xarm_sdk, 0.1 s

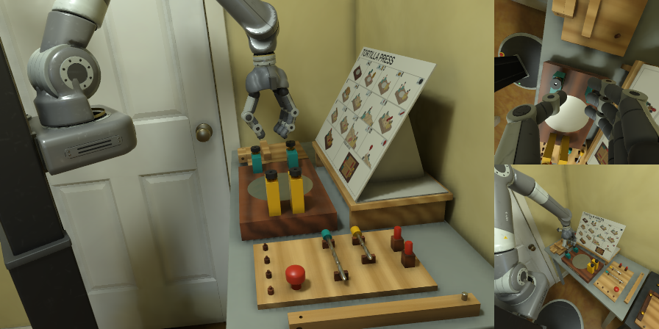R 521 -110 157, 0 0 -100, 94 -35 0, 35, tips 0 -30 176, 30 28 178, 0 28 178, -30 28 178. Base. Camera -100 -926 461, 51 78 -36, 81 -58 -11
arm.set_servo_cartesian([521.3, -110.4, 157.5, -179.9, 0.1, 69.4])
arm.set_gripper_position(195)
arm.move_thumb(0.0, -30.1, 175.6)
arm.move_index(30.3, 27.7, 178.1)
arm.move_middle(0.0, 28.2, 178.0)
arm.move_ring(-30.3, 27.7, 178.0)
base.move(0.0, 0.0, 0.0)

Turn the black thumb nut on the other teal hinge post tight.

arm.set_servo_cartesian([526.0, -114.2, 158.4, -179.8, 0.1, 87.9])
arm.set_gripper_position(196)
arm.move_thumb(0.0, -31.2, 174.9)
arm.move_index(30.3, 27.6, 178.2)
arm.move_middle(0.0, 27.9, 178.0)
arm.move_ring(-30.3, 27.5, 177.6)
base.move(0.1, 0.0, 0.0)
